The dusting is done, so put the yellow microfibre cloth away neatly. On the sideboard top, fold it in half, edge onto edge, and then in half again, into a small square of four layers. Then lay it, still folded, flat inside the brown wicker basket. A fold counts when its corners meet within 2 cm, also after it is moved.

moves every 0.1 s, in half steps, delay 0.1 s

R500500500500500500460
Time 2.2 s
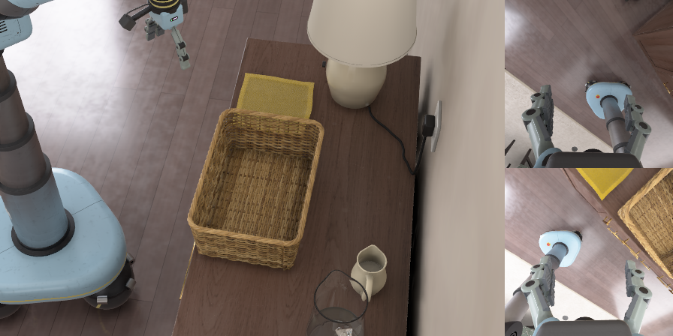C551 R450813584500600500558500419104e430707525 L398860733500600501558501419104e338829689

R503500497502502500460
R508504492506504499460
R514510489510508498460
R520516487514510499463
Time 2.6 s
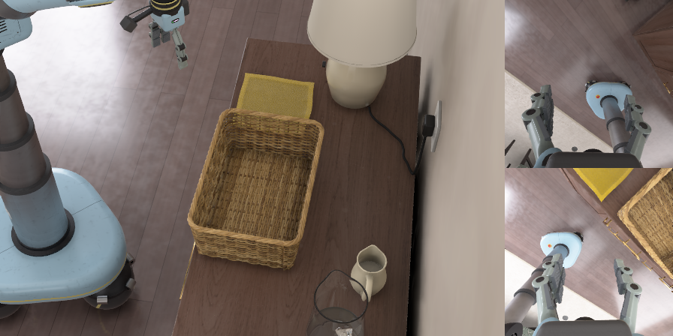C551 R452813584500600502557502418072e431711521 L398860734500600500558500419104e338829689

R527520492516512496500
R530526495515514494500
R531528501513516495500
R530528503511516495500e492628477
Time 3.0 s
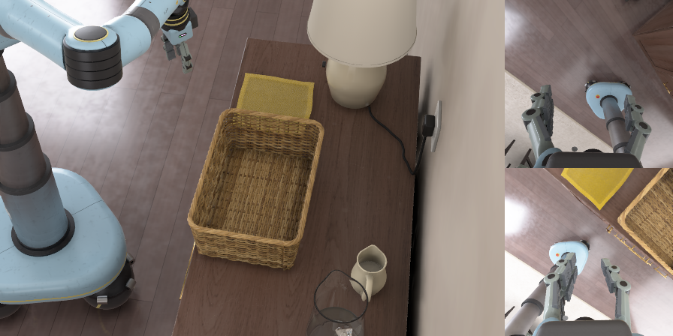C551 R457818582503599514549510414042e429740503 L399860733500600500558501419104e338829689

R532526507507516494500e483670490
R534528514507518494500
R542534521507520494500 L500498498
R548536530503520497500
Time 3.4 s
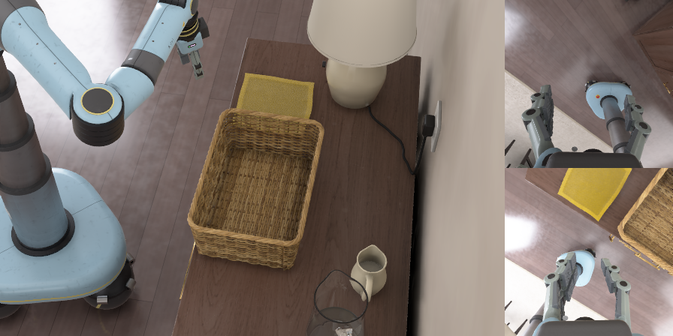C551 R465824584509598520539515409042e426774501 L398860733500600501558501419104e338829689

R552538537501522498500
R557542548500522498500
R561544555496524499500
R562546561494524499500
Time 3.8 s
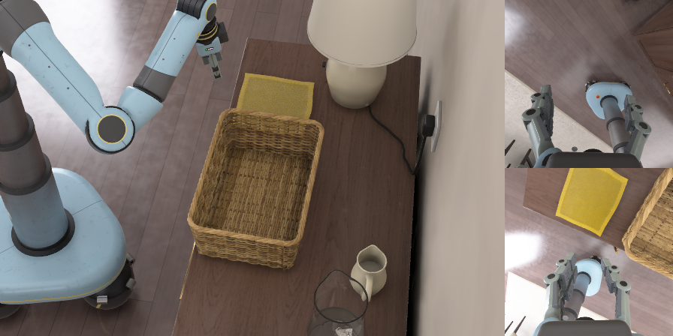C551 R478834594513597519522516404042e425813529 L398860733500600501558501419104e338829689

R563548565492526500500
R561550566490526500500
R561550566488526501500
R562550563488526501500
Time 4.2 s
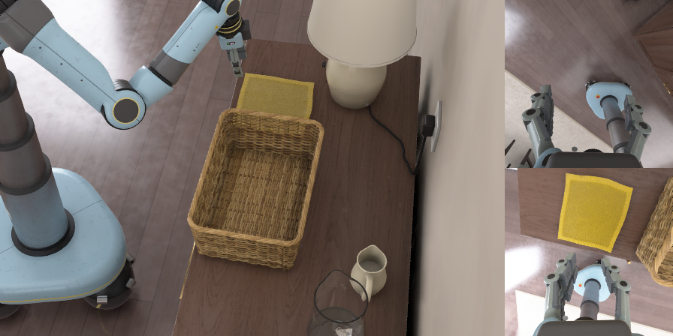C551 R491844608513599510503510401042e426823560 L398860733500600501558501419104e338829689

R564548563488528501500
R557542556488526501500
R547536550490522500500
R534526539492516500500
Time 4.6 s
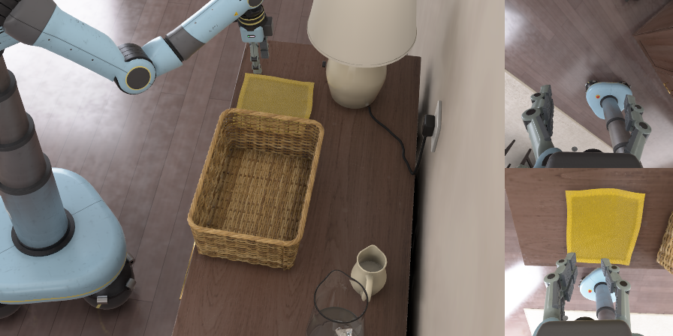C551 R503854620511599500485501401042e430817582 L399860733500600501558501419104e338829689

R523518529496510499500
R512508516497506497500
hold
hold
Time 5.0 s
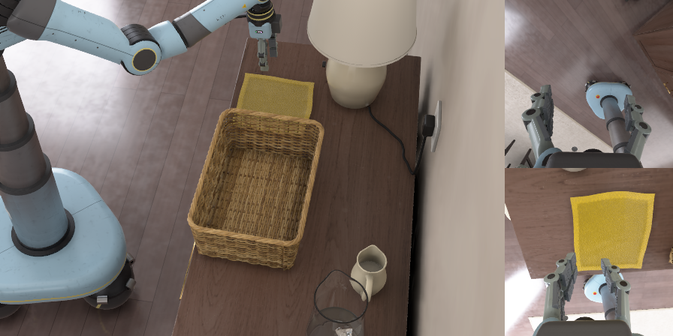C551 R506856624511599496480498402042e431813588 L399860733500600501558501419104e338829689

hold
hold
hold
R509516504
R518532506
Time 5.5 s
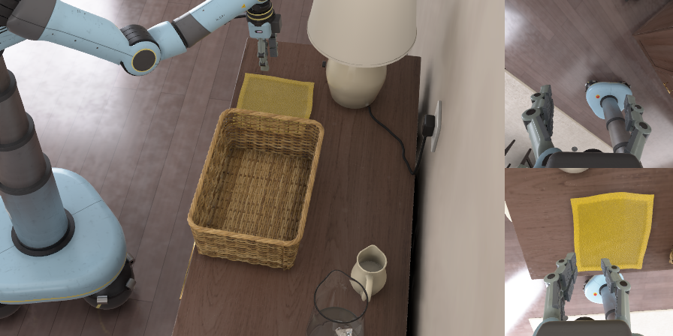C551 R506856624512599496480499402042e431814587 L398860733500600501558501419104e338829689

R523546511
R526552512
R523554511
R518552508
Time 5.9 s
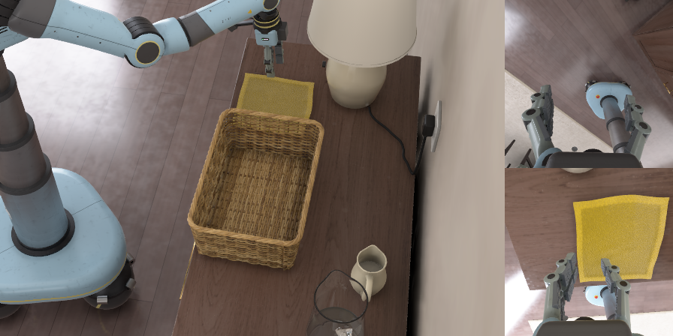C551 R512867626511599496480498402042e435807592 L398860733500600501558501419104e338829689

R511546504
R504538501
R500528500
R500520500
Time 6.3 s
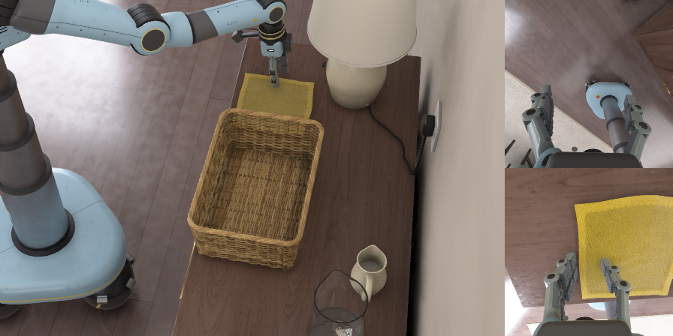C551 R514875627511599496480498402042e437804594 L399860733500600501558501419104e338829689

hold
R500504500
hold
hold
R498504499500500500490
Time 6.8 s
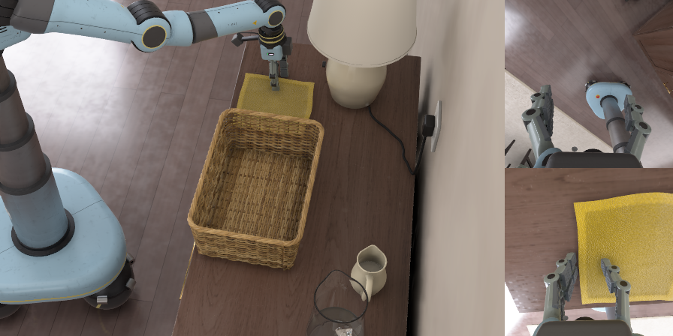C551 R514877627512599496480499402042e438802595 L398860733500600501558501419104e338829689

R498504499500500500490
R500504500500500500490
R500504500500500500490
R498504500500500500490
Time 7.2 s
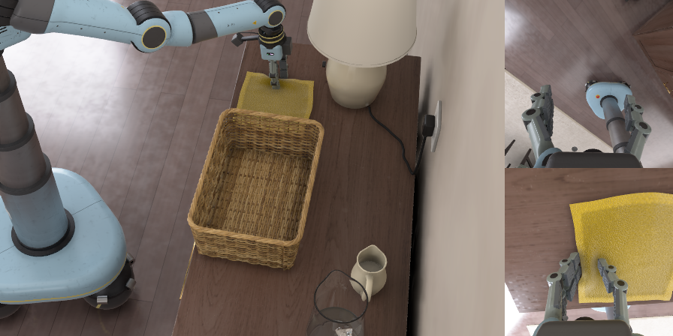C551 R514877627512599496480498402028e438802595 L398860733500600501558501419104e338829689

R498504499500500502490
R498504499502500501490
R498504500502500500492
R498504500500500500495
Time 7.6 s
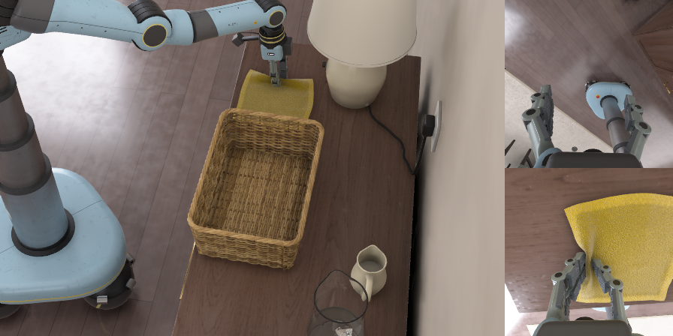C551 R514878627511599496480499402011e438802595 L398860733500600501558501419104e338829689

hold
hold
hold
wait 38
R499496496502500500500
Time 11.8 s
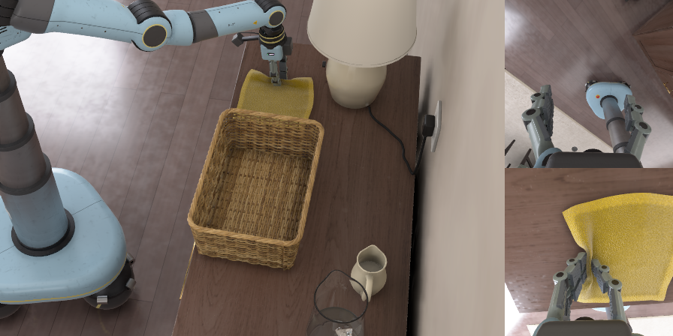C551 R514878627511599496480499402006e438802595 L398860733500600501558501419104e338829689

R498484492506498499500
R496472482510496498500
R495464470512496499500
R492466457512496499500
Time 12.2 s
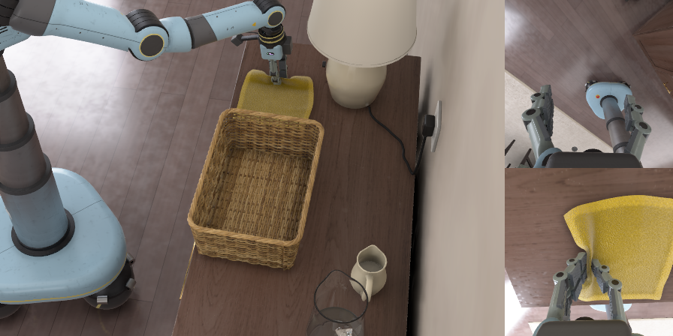C551 R513874625513599501481503402006e435810588 L399860733500600500558500419104e338829689

R489472447510496498500
R488482441510496500500
R488492439510496500500
R490500439510496500500
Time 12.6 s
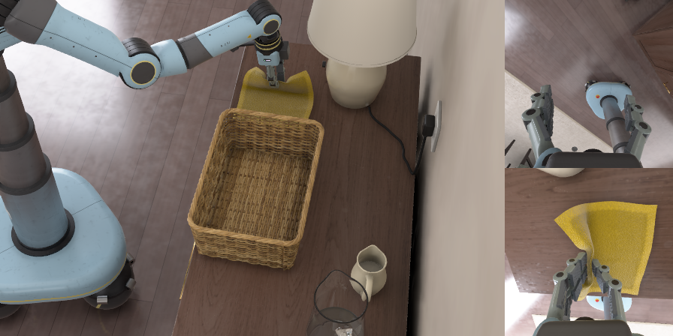C551 R511868614514599509484511402006e431817573 L398860733500600500558500419104e338829689

R489510443510496500500
R491514453510496500490
R494516465508498498500
R496512476
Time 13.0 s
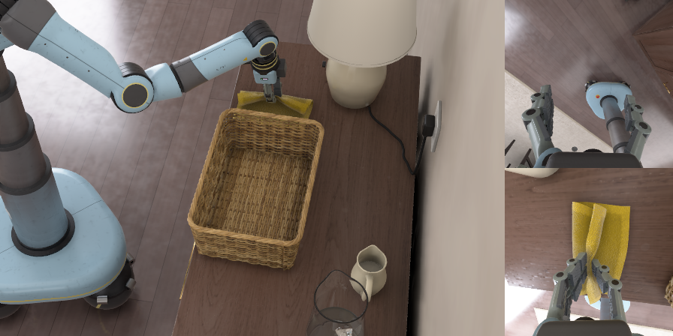C551 R509870604514598516487517402006e429820562 L398860733500600500558500419104e338829689

R498506490502500500500
hold
hold
hold
hold
